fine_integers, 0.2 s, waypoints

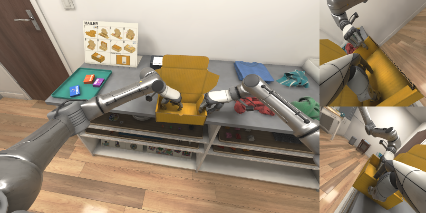R 647 -139 47, 3 29 -96, -4 96 28, 1, tips 17 42 131, 17 70 135, 7 48 68, -11 47 60. L 673 24 19, 14 -1 -99, -5 100 -2, 37, tips 12 -13 134, 16 -86 136, 7 -47 80, -11 -44 71. Base. Head 9 46. Camera 131 11 591, 69 10 -72, 15 -99 0
64663,-13893,4726,-593,30730,4481,103,1739,4196,13131,1687,6999,13504,744,4839,6785,-1094,4674,6043,67300,2446,1901,-825,30014,-195,3717,1243,-1319,13419,1633,-8627,13553,685,-4686,8005,-1098,-4374,7105,0,0,0,1485,7999

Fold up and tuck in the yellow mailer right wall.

64679,-13858,2847,-548,30824,4353,0,1738,5541,12685,2014,4707,12688,741,4840,6776,-1092,4664,6044,67398,2475,1731,-844,30059,-237,3942,1188,-1096,13425,1636,-8635,13555,688,-4689,7927,-1097,-4374,7070,5,2,0,1488,7998
